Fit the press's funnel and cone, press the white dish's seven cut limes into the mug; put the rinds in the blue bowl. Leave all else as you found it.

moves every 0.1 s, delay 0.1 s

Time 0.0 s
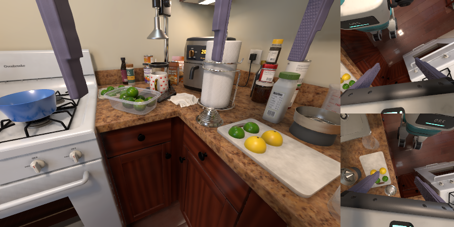C528 R538512312500600500400500496128e577480258 L455519289500600500400500495128e407481238 E497528

hold
E491500
E468501
E436501
E404502
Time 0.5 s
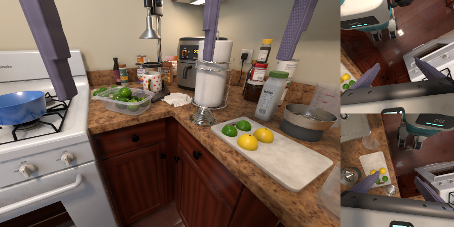C528 R531512314500600500401500488128e574480264 L450519285500600500401500488128e406481231 E493528

E378502
E363502
E362502
E374502
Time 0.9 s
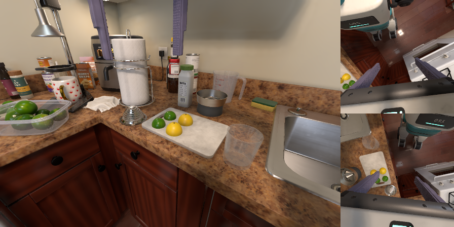C529 R482512318500600500420500440128e545480296 L427519252500600500420500440128e416480183 E463528

E398502
E432501
hold
hold
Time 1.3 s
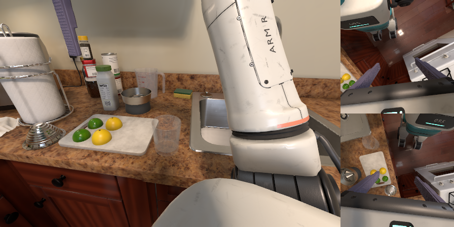C529 R445511301500600500453500412128e511480308 L423519218500600500453500412128e442480152 E438529

hold
hold
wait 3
R500498500 L500498500
R500494500e500494500 L500494500e500494500
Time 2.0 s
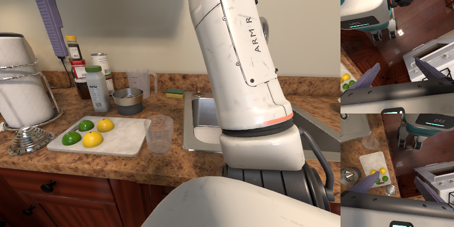C529 R444511301500600500454500411128e509480308 L423519217500600500455500411128e443480151 E437529

R500489500e501487501 L500488500e500487500
R500483500e501482501 L500483500e500482499
R500478500e499480499 L500479500e500480500
R500474500e498478495 L500474500e500479502
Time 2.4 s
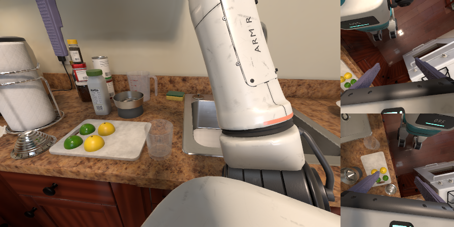C529 R444511301500600500454500411128e509480308 L423519217500600500455500411128e443480151 E437529

R500476500e499479497 L500476500e500479502
R500479500e500480501 L500480500e500480500
R500481500e500480501 L500481500e500480499
R500480500e500480500 L500480500e500480500
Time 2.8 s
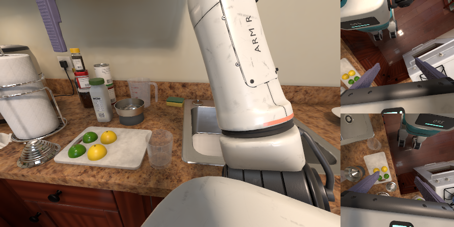C529 R444510301500600500454500411128e509479307 L423517217500600500455500411128e443480151 E437529

R500479500e500479499 L500479500e500480500
R500479500e500479499 L500479500e500479500
R500480500e500479500 L500480500e500479500
R500480500e500480501 L500480500e500479500
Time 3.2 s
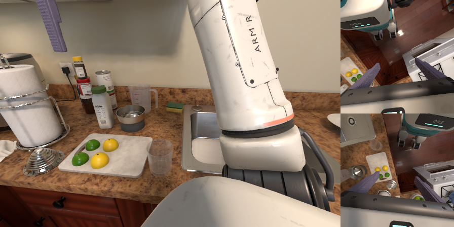C529 R444510301500600500454500411128e509479307 L423517217500600500455500411128e443480151 E437529

R500480500e500480502 L500480500e500479500
R500480500e500480501 L500480500e500479500
R500480500e500480500 L500480500e500480500
R500480500e500480499 L500480500e500480500
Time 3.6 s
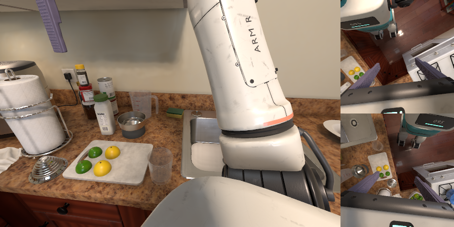C529 R444510301500600500454500411128e509480307 L423518217500600500455500411128e443480151 E437529

R500480500e500480500 L500480500e500480500
R500482500e500481502 L500482500e500480499
R500486500e502481504 L500486500e500481498
R500492500e502487503 L500491500e499487498
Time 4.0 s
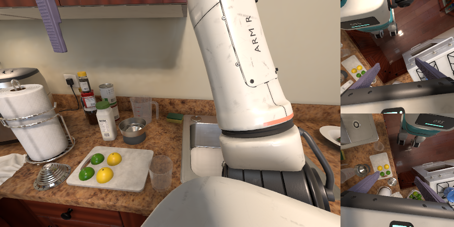C529 R444510301500600500454500411128e509480307 L423518217500600500455500411128e443480151 E437529

R500497500
hold
hold
hold
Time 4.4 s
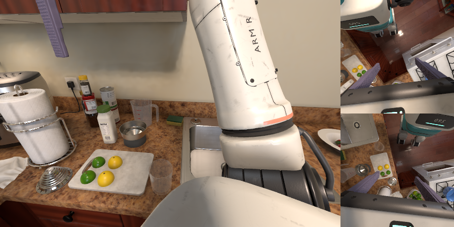C529 R444512301500600500454500411128e510480308 L423519217500600500455500411128e443480151 E437529

R500499500
hold
R499501499499500500500
R497504497498500500500
R496506495497500500500
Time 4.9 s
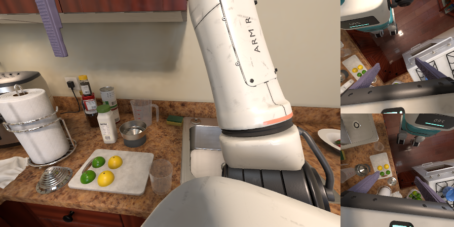C529 R443512300500600499454499411128e509480308 L423519217500600500455500411128e443480151 E437529

R494507493496500500500
R493509491495501500500e493506509
R492511489494501500500e492509512
R491513488492501499500e492510512
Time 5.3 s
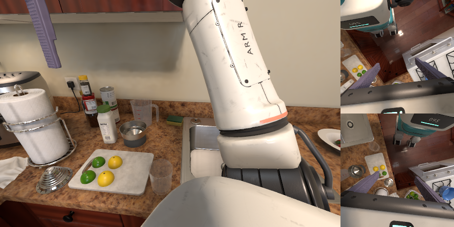C529 R441516297500600492454493412128e507482311 L423519217500600500455500411128e443480151 E437529

R491513485490502499500e491511513
R491514482489502499500e491513514
R491514480488502499500e490515515
R491513479487503499500e490517517
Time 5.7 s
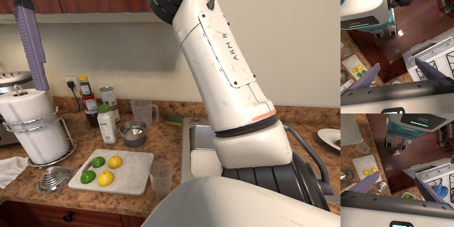C529 R436522288501597475451479415128e502488318 L423519217500600500455500411128e443480151 E437529

R492512478486504498500e490519518
R493510476485505497500e490521519
R494507475483505496500e490523519
R495505475481506496500e492526520
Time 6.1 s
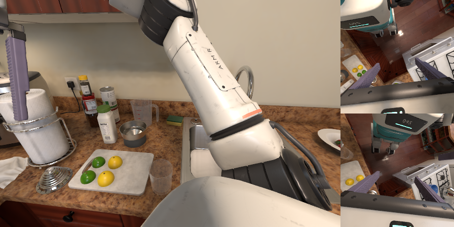C529 R433527279502590457445465424128e499495324 L423519217500600500455500411128e443480151 E437529

R497502477481507495500e493529521
R498497478480508493500e494531520
R499493480479509492500e495532520
R500489484478509491500e498535520
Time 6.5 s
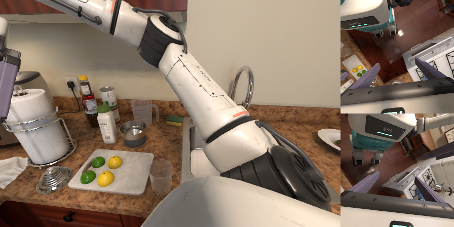C529 R432526268503570429431450447128e495511335 L423519217500600500455500411128e443480151 E437529

R500485488477510490500e500537519
R501482493476511488500e503539519
R502478499476510487500e504539517
R502475506476510486500e509540516
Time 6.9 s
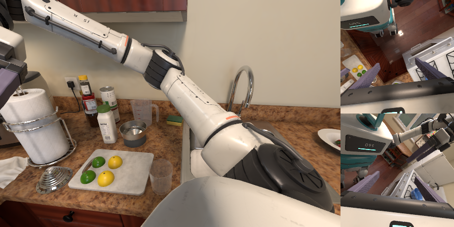C529 R432520265500545411418449474128e496523341 L423519217500600500455500411128e443480151 E437529

R503474512475511485500e511540515
R503473519475511484500e516540514
R504472525475510483500e518538511 Le500500500
R506473531475509482500e520537509 Le500501501
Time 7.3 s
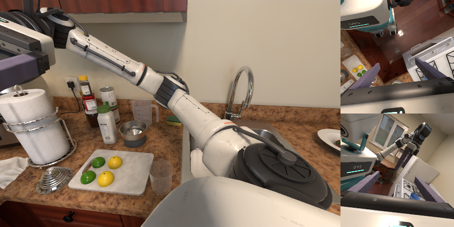C529 R433508271490510401406466506128e501541348 L423519217500600500455500411128e443480150 E437529

R507475536475508481500e524535508
R508476540476508481500e527533506
R510478543476507482500e529532504
R513480544476507482500e533527503
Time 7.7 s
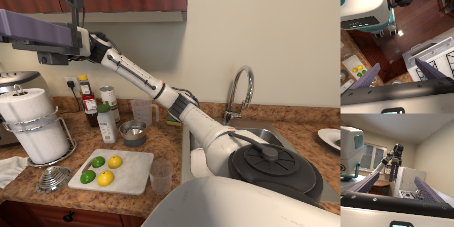C529 R437497288475478406403500526128e512556351 L423519217500600500455500411128e443480151 E437529

R514483544477506482500e534525501
R516484542478505483500e533521499
R516487539479504484500e534517498
R515492536482504485500e534513497
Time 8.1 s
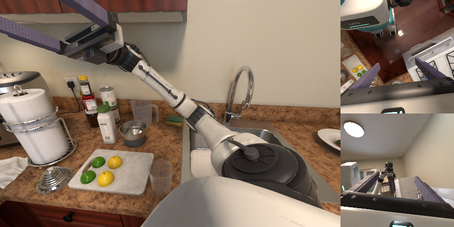C529 R443489307458456421411535528128e527566352 L423519217500600500455500411128e443480151 E437529

R513499531486505488500e532510496
R509506527490507490500e529509495
R505513523495508492500e526508494
R501521521501510494500e523506494
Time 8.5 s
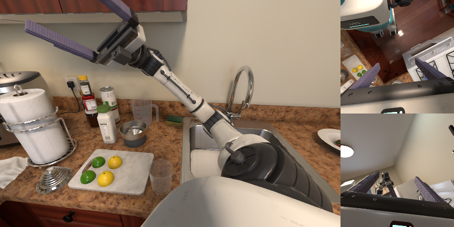C529 R448490320442452434422556527128e541571350 L423519217500600500455500411128e443480151 E437529

R498528520506512495500e521505494
R497533520509513495500e521506493
R497536520512513495500e520504493
R497539520513513494500
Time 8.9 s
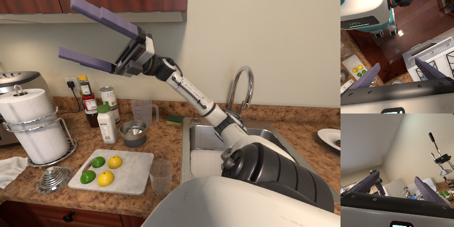C529 R447505330425465444435558550128e554574346 L423519217500600500455500411128e443480151 E437529

R497539521514513493500
R499538520514512493500
R501537521514511492500e520497493
R502537521514511492500e521494493
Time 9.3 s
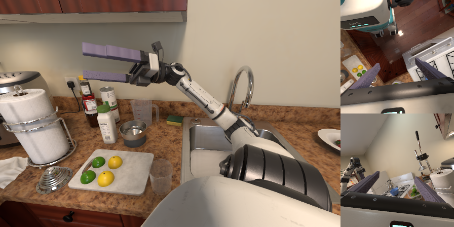C529 R447520339414482452451552570128e560575344 L423519217500600500455500411128e443480151 E437529

R503535520515510491500e517494494
R505534520514509491500e514494495
R506533521514508491500e515492495
R507531520513508490500e515491495
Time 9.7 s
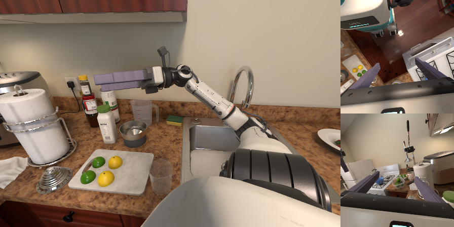C529 R449536348407503464468540586128e568573341 L423519217500600500455500411128e443480151 E437529

R508528520513507490500e512491496
R509527519513506491500e511491496
R510525518512506491500e511491496
R510522517512505491500e509491497
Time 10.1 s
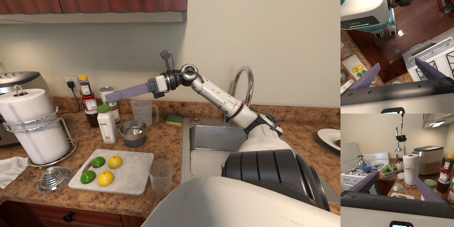C529 R453548357405522477483525595128e573569339 L423519217500600500455500411128e443480151 E437529

R510520517511505491500e507490498
R510519516511504491500e507490498
R510517515510504492500e506491498
R510515514509503492500e506491498
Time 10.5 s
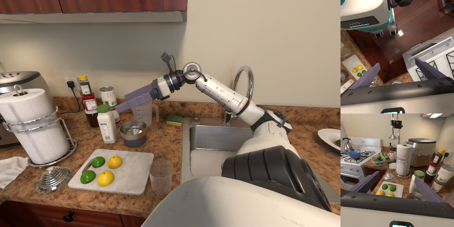C529 R457557364408538488492510599128e577565338 L423519217500600500455500411128e443480151 E437529

R510513513508503493500e505492498
R509512512508503493500e503493499
R508510511508502494500e503494499
R507508510507501495500e503494499
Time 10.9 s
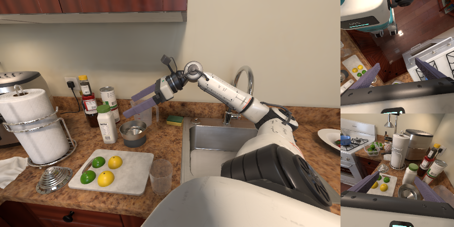C529 R462563369412548498496498600128e580562337 L423519217500600500455500411128e443480151 E437529

R506507509505502495500e502493500
R506506508504502495500e500495501
R505505506504501496500e501496500
R504504505504501497500e502497499
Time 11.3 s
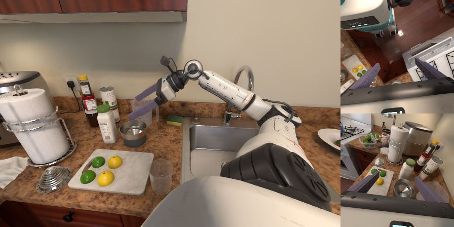C529 R464565373416554504498490599128e580559336 L423519217500600500455500411128e443480151 E437529

R503503504503500498500e502497499
R503502503502500499500
R501501502501500499500
hold
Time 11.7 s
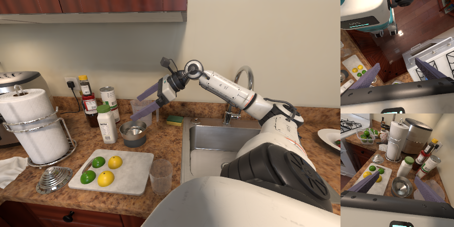C529 R466567375418556507498486599128e581558336 L423519217500600500455500411128e443480151 E437529

R500500500
hold
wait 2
Re497507501
Re496512501
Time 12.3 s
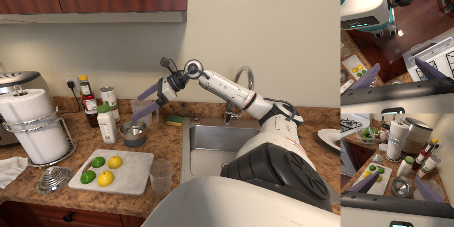C529 R466567375418557506498486599128e581558336 L423519217500600500455500411128e443480151 E437529

Re494513502
Re493513502
Re492514502
Re492514502
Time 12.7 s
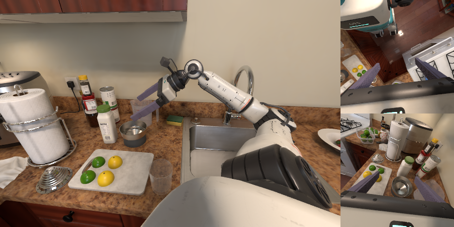C529 R466567375418557506498486599128e578563337 L423519217500600500455500411128e443480151 E437529

Re491515502
Re490515502
Re490515501
Re488516501
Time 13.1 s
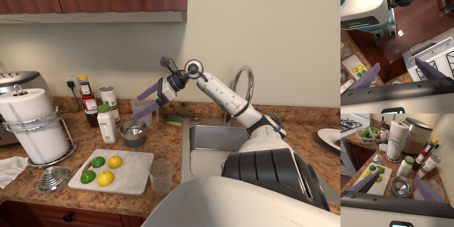C529 R466567375418557506498486599128e574570338 L423519217500600500455500411128e443480151 E437529

Re486517502
Re484518502
Re483517501
Re482517501
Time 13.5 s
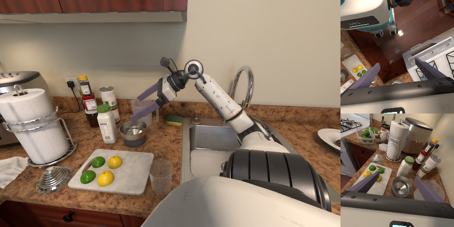C529 R466567375418557506498486599128e568577339 L423519217500600500455500411128e443480151 E437529

Re480517501
Re478517501
hold
Re494504500
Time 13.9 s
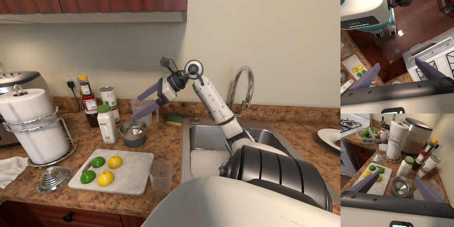C529 R466567375418557506498486599128e559585339 L423519217500600500455500411128e443480151 E437529

hold
hold
R497513500500500500460
R495527500500500500460
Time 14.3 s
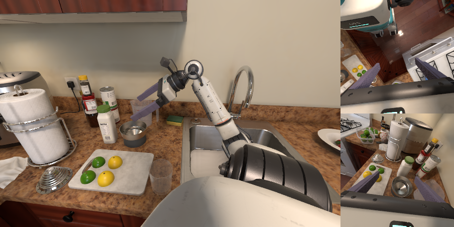C529 R466567375418557506498486599128e558586339 L423519217500600500455500411128e443480151 E437529

R494536501500501500460
R493540501500500500460
R493542500500500500460
R492541501500500500460
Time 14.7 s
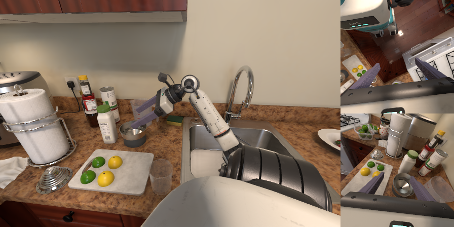C529 R463581375418557507498486599088e558594333 L423519217500600500455500411128e443480151 E437529

R489535501500500500462
R487530501
R485523501e492509494
R484518501
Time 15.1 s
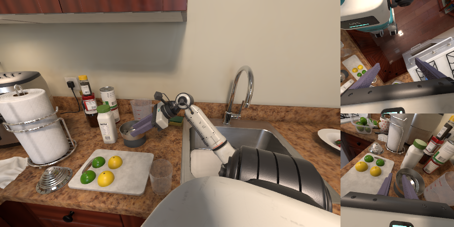C529 R458597376418557506498486599036e558601327 L423519217500600500455500411128e443480151 E437529

R486514501
R489511502
R493506501
hold
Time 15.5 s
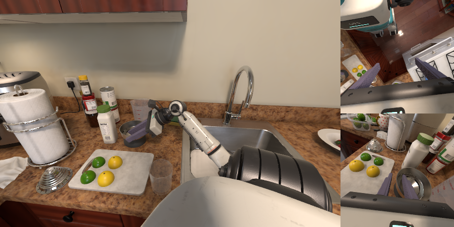C529 R452604376418557506498486599036e554603326 L423519217500600500455500411128e443480151 E437529

hold
hold
R501500500500500500464
hold
hold
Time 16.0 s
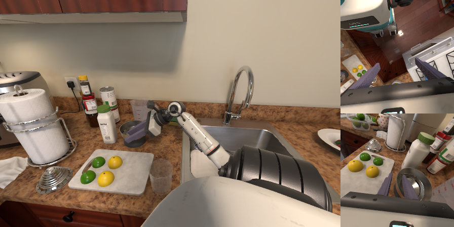C529 R452605376418557507498486599036e554603326 L423519217500600500455500411128e443480151 E437529

hold
hold
hold
R500493500 L494506504501501502500
R500479500 L484517511503503507500e485510496
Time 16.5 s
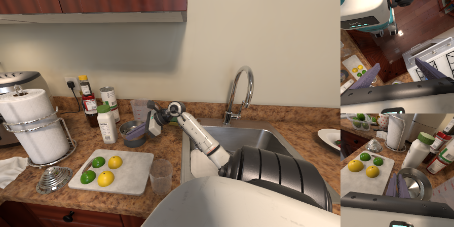C529 R452605376418557506498486599008e554603326 L423519217500600500455500411128e443480151 E437529

R500464499 L475528518506504511500e475517493
R501456496 L468534523508505514500e477517492
R504454489500501500500 L465537525508506515500e477519493
R507455480 L466537526509506516500e480518494
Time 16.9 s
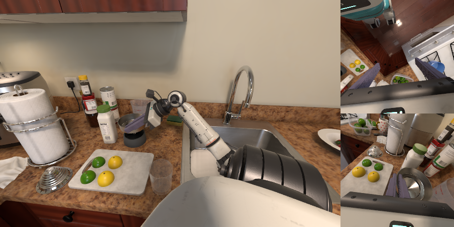C529 R452591375418557507498486599008e553598332 L413530224485599508450500413128e435486148 E437529

R505459472501501501500 L465537527509506516500
R500464465 L464536526509506516500
R493468460 L464536526509505516500
R486472458500500500500 L465536526509505516500e489510501
